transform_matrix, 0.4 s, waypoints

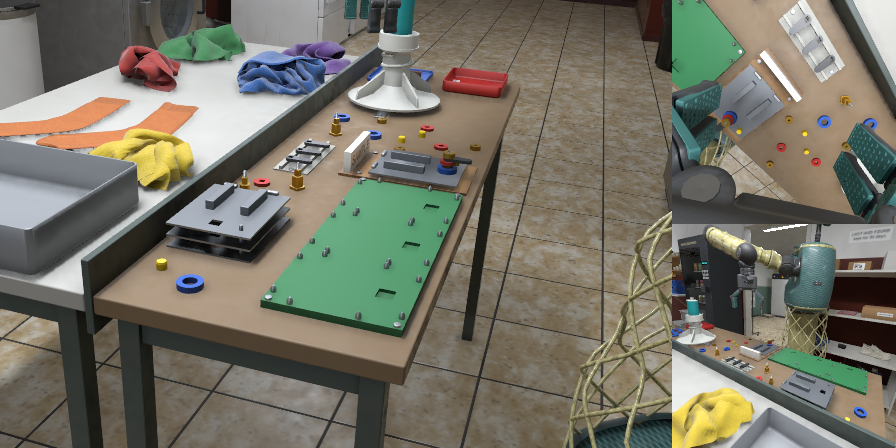R 589 -437 258, 0 0 -100, 0 -100 0, 112. Camera 1074 862 515, -29 -86 -42, -95 30 5
matrix: 1.000 0.000 -0.002 0.589 0.000 -1.000 -0.001 -0.437 -0.002 0.001 -1.000 0.258; gripper: 0.112

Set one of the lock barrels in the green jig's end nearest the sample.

matrix: 1.000 0.008 -0.001 0.588 0.008 -1.000 0.002 -0.448 -0.001 -0.002 -1.000 0.250; gripper: 0.072
